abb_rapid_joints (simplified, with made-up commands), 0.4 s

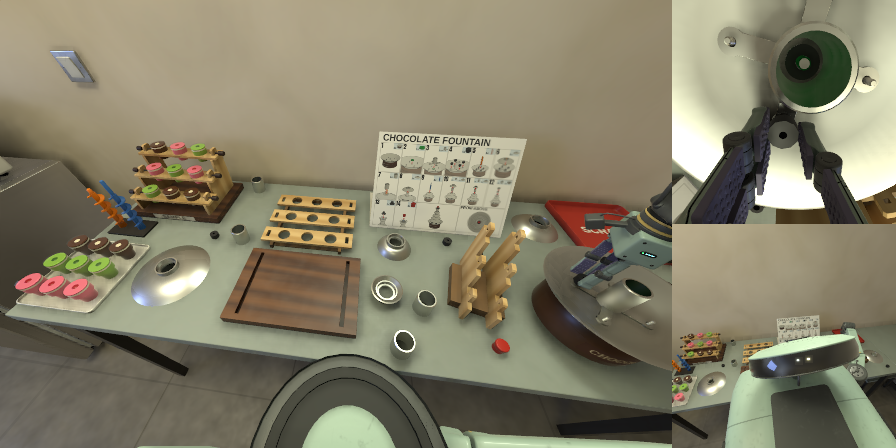R joints 94 102 -84 74 -80 99 -81, 562 -501 128, 0 0 -100, -88 47 0, 23. Torso joints 619. Base. Camera 236 10 550, 70 9 -71, 12 -99 0
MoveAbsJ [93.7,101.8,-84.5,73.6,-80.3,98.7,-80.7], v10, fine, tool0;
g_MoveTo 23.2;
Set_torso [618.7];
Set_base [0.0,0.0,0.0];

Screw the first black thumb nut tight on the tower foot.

MoveAbsJ [93.8,102.2,-85.0,73.5,-79.5,98.1,-41.0], v10, fine, tool0;
g_MoveTo 33.4;
Set_base [-0.1,-0.2,0.0];
